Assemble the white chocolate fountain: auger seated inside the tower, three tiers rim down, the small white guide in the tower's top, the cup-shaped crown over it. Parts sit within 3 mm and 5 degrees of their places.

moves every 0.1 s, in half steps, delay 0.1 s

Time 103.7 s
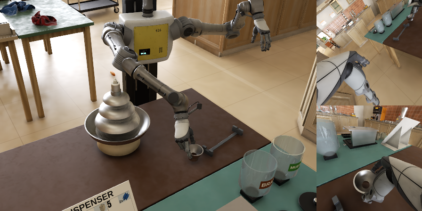C533 R544743526542589486466501406040t512513634i517590635m507548568r489547560e463667604 L652683696500600500466500594104t509510633i525388635m507387635r489387631e631692783

R496508504t499518498
Rt499517498
Rt499517498
Rt499518498
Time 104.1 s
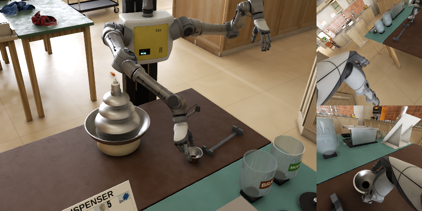C533 R543746526544589485466501406040t512513634i517590635m507548568r489547560e463669604 L652683696500600500466500594104t509510633i525388635m507387635r489387631e631692783

Rt499518498
Rt499518498
R498498500t499509499i500492500
R498500500t500499500i500499500
Ri500501500
hold
Rt500500501i500501500
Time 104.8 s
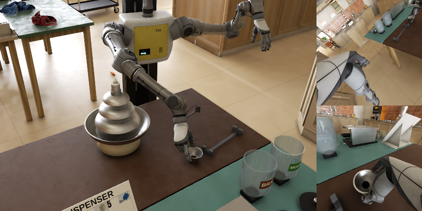C533 R544746526544589485466501406043t512511634i517591635m507548568r489547560e463669604 L652683696500600500466500594104t509510633i525388635m507387635r489387631e631692783

R496498502t500499500i500501500
R496494502t499496500i500505500m500500501
R496486502t499492499i500509500m500499506r500498505
R496474502t498489500i500511500m500498508
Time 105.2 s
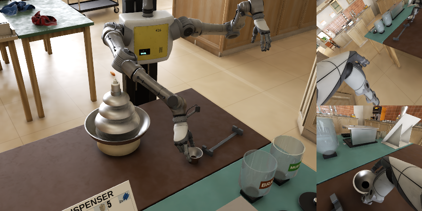C533 R543745526544589485466501406047t512508634i517595635m507548568r489547560e463669604 L652683696500600500466500594104t509510633i525388635m507387635r489387631e631692783

R496462500t498488500i500511500m500498508r500499506
R496460500t498488499i500510499m500500506r500499506
R496466502t499492499i500507499m500501504r500499505
R494476502r500499504
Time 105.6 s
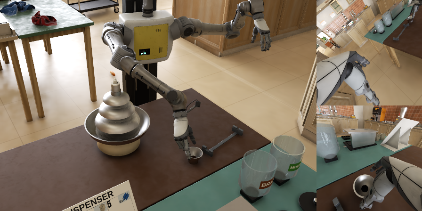C533 R543738526544589485466501406069t509493634i516609635m507547578r489544569e461664603 L652683696500600500466500594104t509510633i525388635m507387635r489387631e631692783

R496486500r500499502
R498492500m500500501
hold
hold
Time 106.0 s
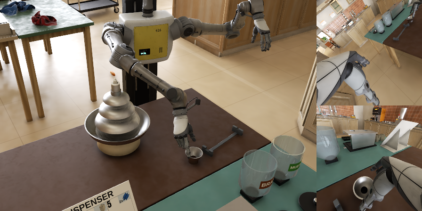C533 R543736526544589485466501406073t509490633i516612634m507547580r489543571e461663603 L652683696500600500466500594104t509510633i525388635m507387635r489387631e631692783

hold
R500508500t501505501i500497501
R504520500t501508501i500494501
R508528499t502510500i500491501
R508528497t502510500i500490500
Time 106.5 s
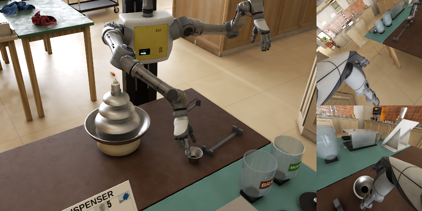C533 R544738525544589485466501406066t510495634i516608635m507547580r489543571e462664603 L652683696500600500466500594104t509510633i525388635m507387635r489387631e631692783

R506522500t502509500i500490500
R502514500t502509500i500490500
R500508502t500498500i500490500
R498502502t500503500i500498500
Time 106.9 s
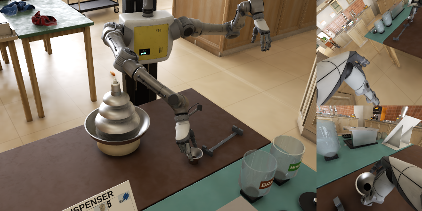C533 R545743525544589485466501406050t511506634i516596636m507547580r489543571e465669604 L652683696500600500466500594104t509510633i525388635m507387635r489387631e631692783

Rt500511500i500493500m500500497r500500497
Rt501521499i501489500
R498490502t501518499i501486500m500500496r500500497
R498482502t501519499i501482499m500500497r500500497
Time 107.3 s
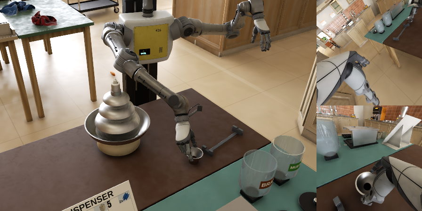C533 R545744525544589485466501406046t512508634i516594636m507547578r489543569e465669604 L652683696500600500466500594104t509510633i525388635m507387635r489387631e631692783

R498466502t500516498i501481498m500500497r500500497
R496454502t500517498m500500497r500500497
R496446502t500517498i501483498m500500497r500501497
R498448502t500518498m500500497r500501497
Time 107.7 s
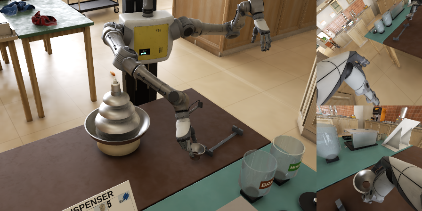C533 R545738525544589485466501406039t512513634i516589635m507547574r489543565e464665604 L652683696500600500466500594104t509510633i525388635m507387635r489387631e631692783

R498462500t500518498m500500497r500501497
R498480500t500518498m500500497
Rt499518498m500500497r500501498
R496496502t499518498m500501498
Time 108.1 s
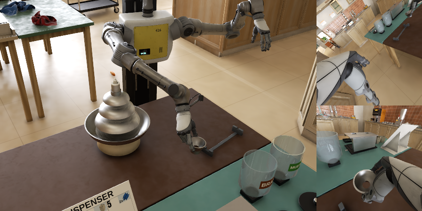C533 R546730525544589485466501406039t512513634i516589635m507547570r489545562e463661604 L652683696500600500466500594104t509510633i525388635m507387635r489387631e631692783

Rt499518498r500502499
Rt499518498m500501499
Rt499518498
R496504502t499518498
